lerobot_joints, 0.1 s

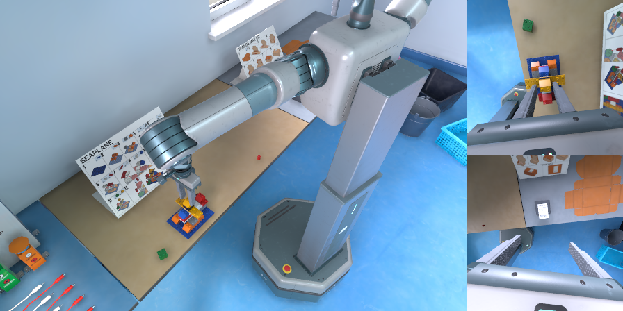R joints -4 124 8 123 121 -75 33, 415 -437 550, 0 0 -100, 0 -100 0, 128. L joints 56 101 -112 123 -122 41 -40, 207 569 137, 0 0 -100, 96 26 0, 41. Torso joints 886. Base. Camera -468 846 1168, 54 -40 -74, -59 -80 0
{"right_j1.pos": -4.0, "right_j2.pos": 124.0, "right_j3.pos": 8.2, "right_j4.pos": 123.0, "right_j5.pos": 120.9, "right_j6.pos": -74.7, "right_j7.pos": 32.6, "right_grip.pos": 100, "left_j1.pos": 56.0, "left_j2.pos": 101.3, "left_j3.pos": -112.4, "left_j4.pos": 122.6, "left_j5.pos": -122.4, "left_j6.pos": 41.1, "left_j7.pos": -39.8, "left_grip.pos": 32, "t1.pos": 886.4, "forward.pos": 0.0, "left.pos": 0.0, "turn_left.pos": 0.0}

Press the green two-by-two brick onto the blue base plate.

{"right_j1.pos": -4.1, "right_j2.pos": 124.0, "right_j3.pos": 8.3, "right_j4.pos": 123.0, "right_j5.pos": 120.9, "right_j6.pos": -74.7, "right_j7.pos": 32.6, "right_grip.pos": 100, "left_j1.pos": 56.7, "left_j2.pos": 105.9, "left_j3.pos": -112.0, "left_j4.pos": 119.5, "left_j5.pos": -115.0, "left_j6.pos": 39.4, "left_j7.pos": -36.3, "left_grip.pos": 32, "t1.pos": 886.4, "forward.pos": 0.0, "left.pos": -0.1, "turn_left.pos": 0.0}
